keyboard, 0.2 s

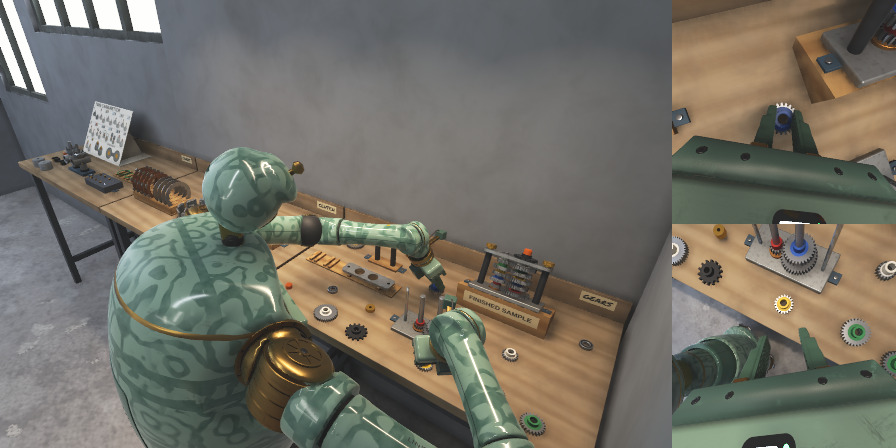R 197 691 624, 0 86 50, 100 -1 2, 41. L 284 751 966, 46 87 18, 37 0 -93, 22. Base. Camera 1648, -1 49 87, 100 2 0

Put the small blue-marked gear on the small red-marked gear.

L> a4 r40 s9 q2 x21
